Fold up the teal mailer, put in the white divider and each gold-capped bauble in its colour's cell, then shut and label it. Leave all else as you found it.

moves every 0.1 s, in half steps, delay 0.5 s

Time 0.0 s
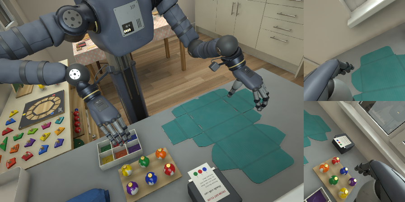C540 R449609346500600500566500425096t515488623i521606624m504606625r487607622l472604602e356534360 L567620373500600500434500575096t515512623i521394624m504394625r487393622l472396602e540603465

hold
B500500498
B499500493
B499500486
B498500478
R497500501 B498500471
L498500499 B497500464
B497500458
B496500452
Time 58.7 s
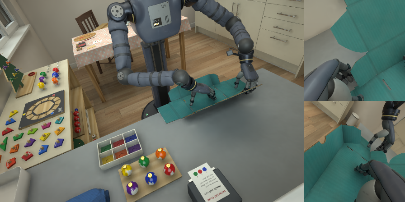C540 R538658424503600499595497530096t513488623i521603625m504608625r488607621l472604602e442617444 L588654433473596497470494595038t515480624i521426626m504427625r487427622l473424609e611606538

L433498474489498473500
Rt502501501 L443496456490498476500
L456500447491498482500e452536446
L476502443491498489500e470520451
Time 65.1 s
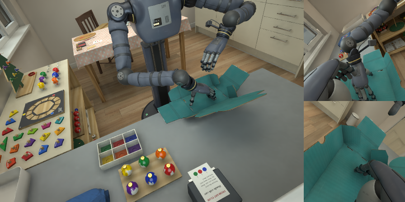C540 R538658424503600499595497530096t512488623i521601626m504608624r488607621l472604602e442617444 L550615436489599490574515565057t515489624i521417626m504417625r487416622l473414609e621584518

hold
R493516500 L508500498500504500500t500505500i500495500m500495500r500496500l500495500
R491502499t503503501i500504499m500499501r500501500l500501499 L517496500500508500500t500513500i500486500m500487500r500487500l500489497
R491486499t503498499i500506497m501500500r500502499l500502499 L522494500502508501500t500520499i500481500m500480500r500480500l500485494
R493472500502502501500t502495498i500508497m500501499r500503499l500503498 L518492502501508503500l500492496
R493458500t501495498m500502499r500502499 L517492504499508502500i500493499r500493499l499493496
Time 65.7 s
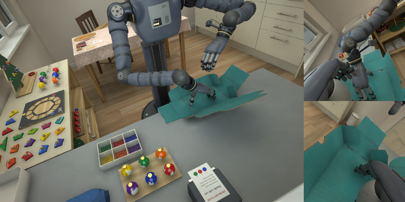C540 R538658424503600499595497530096t512488623i521601626m504608624r488607621l472604602e442617444 L550614436489599490574515566057t515489624i521417626m504417625r487416622l473414609e621584518

R489452498500504500500l500501499 L519492503499508502500
R479444498502510501500l500503498 L522494503500508500500
R468436498502516501500 L522494503500508500500l500499500
R456436494503520499500 L521494502500510500500
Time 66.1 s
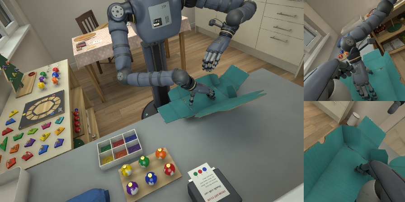C540 R537656424502600500595498530096t515489623i521603625m504608625r488608621l472606601e441617443 L553614436488599491577515562091t515506624i522399625m504400626r487399622l473402605e622583519

R446442490504524498500l500500499 L517496500501510498500
R433458489506530494500 L506506494502508497500
R422472483507536493500 L495516489503508495500
R416486482509540490500l499503498 L486524486506508492500
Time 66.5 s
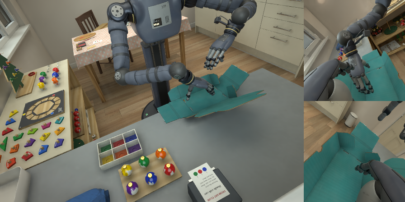C540 R533645423501600501597498525096t515485622i521607624m504609624r487610620l472607601e437614441 L558612437487599491581516557096t515511623i522396625m504396625r487395622l472397603e623581521

R413496482509542490500 L482528483504506491500e489504466
R415502483509542490500 L480540484504504491500e487508469
R421504485508542488500 L478550485504504493500e485516473
R433508491505542489500 L480556487503504495500
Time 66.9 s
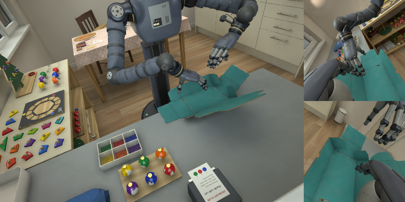C540 R521634421505600503600495505096t515485621i521607624m504609624r487610620l473605601e423613443 L560612437487599493584514552096t515511623i522396625m504396625r487395621l472397603e622582519

R446512497502542489500 L482558488502504494500
R464514503497542491500 L482560490502502494500
R479518510493540493500e486526570 L484560492502502497500
R496520517490540493500 L489562495501502498500
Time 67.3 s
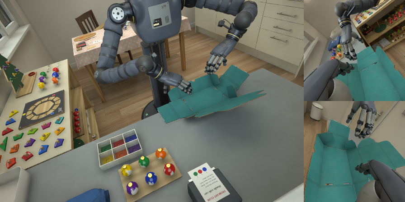C540 R503633418515599507596487473096t515485621i521607624m504609624r487610620l472607600e403613454 L557619433494600497587507548096t515511623i522396625m504396625r487395621l472397603e619584512

R505520521490540493500 L493562496499502497500
R510520521487538494500 L497560498
R512522522486536495500l500501499 L498556499
R513520521488532497500 L500548500
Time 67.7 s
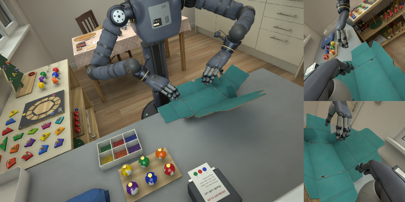C540 R493635417524597501581480446096t515485621i521607624m504609624r487610620l472607600e394616468 L553632431497600499589503546096t515511623i522396625m504396625r487395621l472397603e615589508

R510516517489528498500 L502540501
R508512513492522497500l499503498 L502534501
R506510509494516498500 L500528500
R504506505496510499500 L500516500
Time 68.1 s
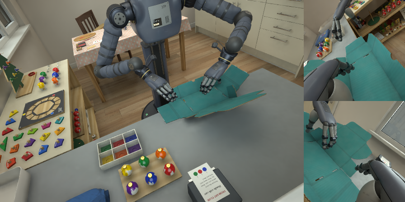C540 R494639420527595486562471427096t515485621i521607624m504609624r487610620l472608600e402626487 L551645430499600500589501545096t515511623i522396625m504396625r487395621l472397603e612594508

R501502503
L500500500
Rl500501499
hold
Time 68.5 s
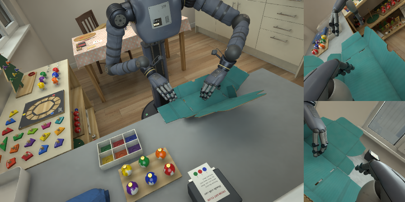C540 R496642424526593475546465418096t515485621i521607624m504609624r487610620l472606601e411631501 L552653430499600500589501545096t515511623i522396625m504396625r487395621l472397603e610597509

hold
Rl499503498 L499498502
L498498503
hold
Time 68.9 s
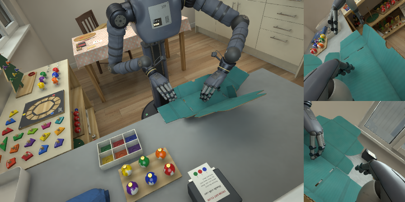C540 R496643424525593472543464418096t515485621i521608623m504609624r487610620l472607600e412632503 L552655430499600500589501545096t515511623i522396625m504396625r487395621l472397603e610598509

hold
hold
R493506510t500507503i500491502m500493502r500492502l500492505 L497514501
R488514518t500511503i500487502m500488502r500488502l501488506 L497528501500498500500
R484518523499502497500t500511502i500488501m500489501r500489501 L496524502
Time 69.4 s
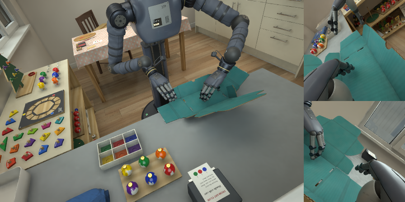C540 R496643424525593472543464418096t515485621i521608623m504609624r487610620l472607601e412632503 L551654431499600499589501545096t515511623i522396625m504396625r487395621l472397603e610597509

R487520523t500507501i501492499m500488500r500488500l500493503
R490522522t500508500i501492499m500488500r500489500l500497502
R491524520t500512500i500490500m500488500r500488500l500491503
R494524520i500488500m500488500r500488500l500484502
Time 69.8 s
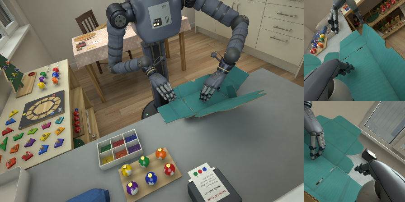C540 R495644426525593472543464418094t515491624i520598626m504602625r488602622l472600605e410631506 L551657431499600500589501546096t515511623i522396625m504396625r487395621l472397603e610599509

R497520519t500510500i500488500m500488500r500488500l500486501
R499512512t500510500i500495500m500495500r500494500l500491499 Lt501500500
Rt500510500i500496500m500495500r500495500 Lm500500501
Rt500503500i500496500r500497500l500499500
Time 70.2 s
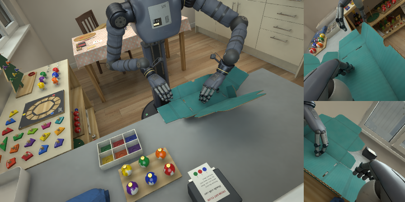C540 R493648430526592472542463417068t515503625i521586625m504587625r488588622l472591608e407628513 L550657431498600499589502546096t515511623i522396625m504396625r487395621l472397603e610599509

Rt501517497i500487498m500492499 Lt501500500
R500500500t500503500i500498500m500499500
Ri500503500
Rm500502500
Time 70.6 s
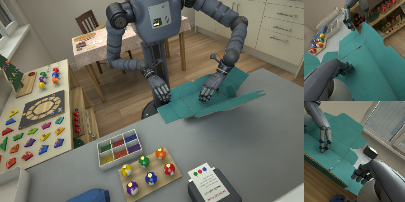C540 R492651433526592472542463417045t515516625i521576626m504577625r488577622l472576609e407627517 L550657431498600499589502546096t515510623i522396625m504395625r487395621l472397603e610599509

Ri500503500 Lt500500499m500501500
hold
hold
Lt500498500m500502501
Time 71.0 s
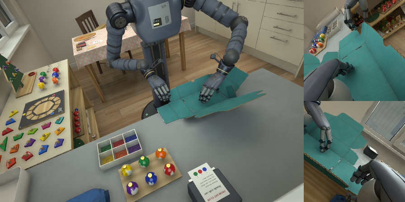C540 R492651433526592472542463417034t515523624i521570625m504573625r488574622l472576609e407627517 L550657431498600499589502546096t515510623i522396625m504395625r487395621l472397603e610599509

L502512501t501495501
L502518501m500503501
L502522501t500495502
L501526503
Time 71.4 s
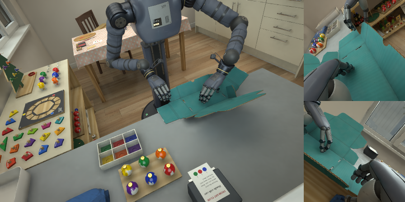C540 R492651433526592472542463417038t515521625i521573625m504573625r488574622l472576609e407627517 L550658431498600499589502546096t515510622i522396625m504394625r487395621l472397603e610599509

Lt500495501
L505528503t499495501
Lm499502502
hold
hold
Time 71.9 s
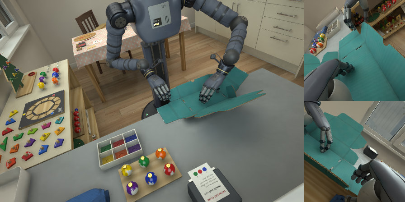C540 R492651434526592472542463417038t515521625i521573625m504573625r488574622l472576609e407627517 L550658430498600498589503546096t516511623i522396625m505395625r487395621l472397603e609599509

hold
L504530505
Lt498495501
hold
Lm498503502
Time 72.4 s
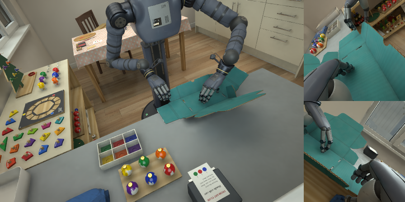C540 R492651434526592472542463417038t515521625i521573625m504573625r488574622l472576609e407627517 L550658430498600498589503546096t516511623i522396625m505396625r487395621l472397603e609599509

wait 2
Lt498495501
R509504494
R525508488500498500500
R539512478 Lm499502502
R539510464505498503500
R534506450513500506500
R533506440519500508500
R540506440522500510500
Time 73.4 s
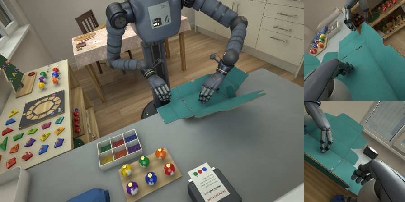C540 R494652433527592472543462418038t515521625i521573625m504573625r488574622l472576609e409628516 L550658430498600498589503546096t515511623i522396625m504396625r487395621l472397603e609599509

R554504449524500514500
R565502464526500515500e572506401 Lm499503501
R572500483523500516500e559494398
R572500500518500517500t500502499e553486408
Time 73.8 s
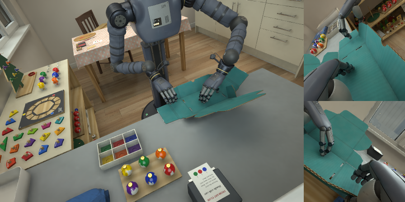C540 R501653424523595479544470415039t515519625i521573625m504573625r488574622l472576609e418634503 L550657430498600497589503546096t515510623i522396625m504395626r487395621l472397603e609599509

R567500519517500518500e554484420
R558500532517500518500e548482433
R545500545514500514500e533482447
R527502550513500509500t502501500e514486461
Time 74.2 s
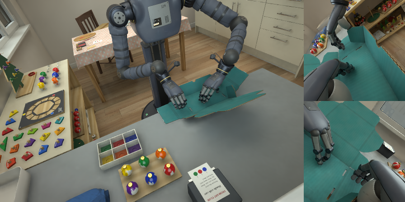C540 R514653418513599496546490412039t515519625i521573625m504573625r488574622l472576609e432635482 L550658430498600498589503546096t515510623i522396625m504395625r487395621l472397603e609599509

R508506546511500505500e497492479
R495504533t502499501e491498496
R494502513502500501500
R493498493497500498500t501497501 Lm499503502
